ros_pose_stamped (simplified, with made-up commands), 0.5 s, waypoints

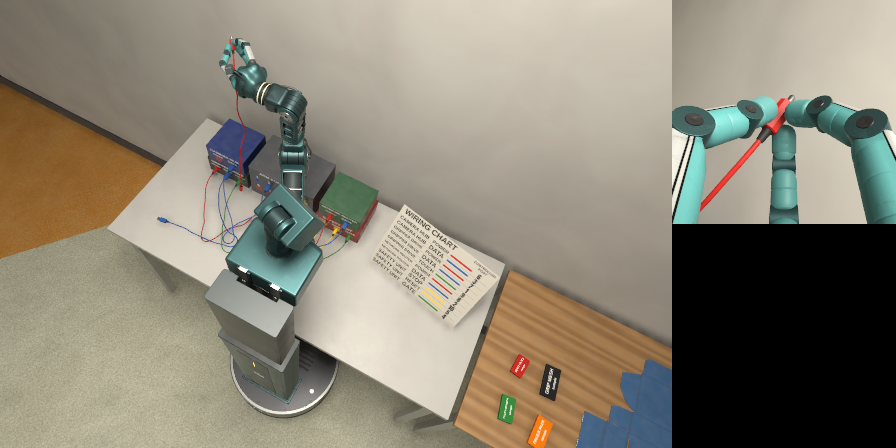R 428 378 1595, 58 80 16, 79 -60 12, 10, tips 0 -15 152, 9 5 150, -13 8 152. Base. Camera -345 -269 2449, 44 16 -88, 47 -88 8
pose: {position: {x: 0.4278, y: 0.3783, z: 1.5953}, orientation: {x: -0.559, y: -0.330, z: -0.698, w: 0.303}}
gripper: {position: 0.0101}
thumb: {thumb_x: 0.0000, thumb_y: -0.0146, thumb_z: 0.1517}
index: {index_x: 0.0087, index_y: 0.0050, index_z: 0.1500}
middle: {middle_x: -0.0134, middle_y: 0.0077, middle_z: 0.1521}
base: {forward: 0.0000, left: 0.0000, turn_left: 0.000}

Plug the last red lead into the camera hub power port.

pose: {position: {x: 0.3818, y: 0.4305, z: 1.4539}, orientation: {x: -0.570, y: -0.336, z: -0.548, w: 0.512}}
gripper: {position: 0.0000}
thumb: {thumb_x: 0.0000, thumb_y: -0.0118, thumb_z: 0.1503}
index: {index_x: 0.0088, index_y: 0.0054, index_z: 0.1502}
middle: {middle_x: -0.0092, middle_y: 0.0066, middle_z: 0.1502}
